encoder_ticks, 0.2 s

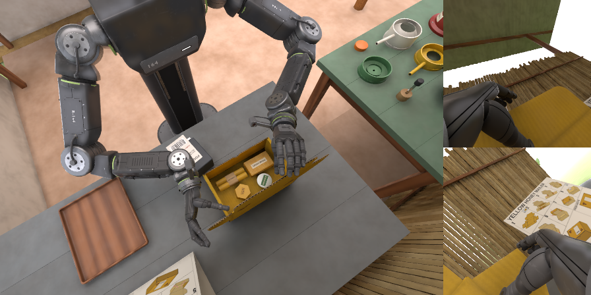R joints 43 37 -65 106 145 68 -4, 627 -137 196, 88 48 -1, 48 -88 1, 81, tips 13 -10 103, 17 86 105, 4 90 105, -11 90 102, -24 87 86. L joints 53 44 -64 107 118 24 -57, 611 54 292, 78 -55 -29, -24 17 -96, 81, tips 12 10 103, 18 -89 104, 3 -89 105, -11 -90 102, -24 -88 85. Torso joints 709. Base. Camera 683 -113 800, -35 15 -92, 51 86 -6
2539,2473,1307,3253,3697,2823,2007,81,13,-10,103,17,86,105,4,90,105,-11,90,102,-24,87,86,2654,2544,1316,3261,3387,2326,1395,81,12,10,103,18,-89,104,3,-89,105,-11,-90,102,-24,-88,85,709,0,0,2048

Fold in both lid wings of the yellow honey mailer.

2534,2450,1320,3236,3692,2824,1998,80,12,-11,103,18,89,104,4,89,106,-11,90,102,-24,88,87,2654,2544,1317,3262,3386,2326,1396,81,12,10,104,18,-89,104,3,-90,105,-11,-90,102,-24,-88,85,709,0,0,2048
